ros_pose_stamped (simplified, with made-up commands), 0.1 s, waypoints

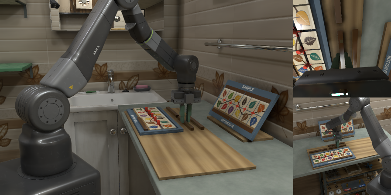R 615 -36 881, 0 0 -100, 89 -45 0, 14. Base. Camera -188 -773 1215, 62 76 -22, 77 -63 -1
pose: {position: {x: 0.6151, y: -0.0357, z: 0.8813}, orientation: {x: -0.851, y: -0.526, z: 0.001, w: 0.001}}
gripper: {position: 0.0144}
base: {forward: 0.0000, left: 0.0000, turn_left: 0.000}

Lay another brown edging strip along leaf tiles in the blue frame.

pose: {position: {x: 0.6112, y: -0.0325, z: 0.9013}, orientation: {x: -0.850, y: -0.526, z: 0.000, w: -0.002}}
gripper: {position: 0.0104}
base: {forward: -0.0001, left: -0.0001, turn_left: 0.000}
